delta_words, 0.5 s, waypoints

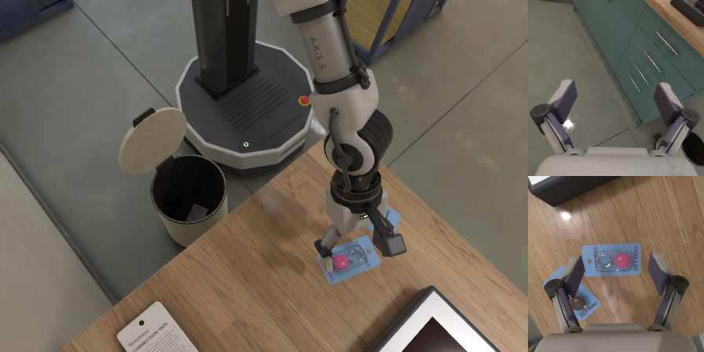R 181 627 155, 17 89 -43, -93 0 -37, 82. L 638 631 750, 13 32 -94, -94 -28 -22, 96. Camera 1593, 6 91 41, 100 -6 0

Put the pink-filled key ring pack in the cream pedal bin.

R down 2 away 1 tipaway 0 L right 1 tipaway 0
